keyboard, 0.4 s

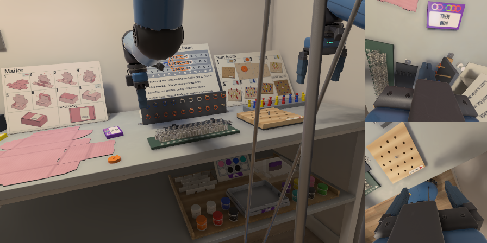R 419 86 654, 1 99 14, 100 0 -2, 94. L -162 147 756, -1 100 7, -34 -7 94, 1. Base. Camera 250, -2 28 96, 100 8 0

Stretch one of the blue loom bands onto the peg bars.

L> d9 f2 s23 k4 j3 z4 B 0 0 -0.1
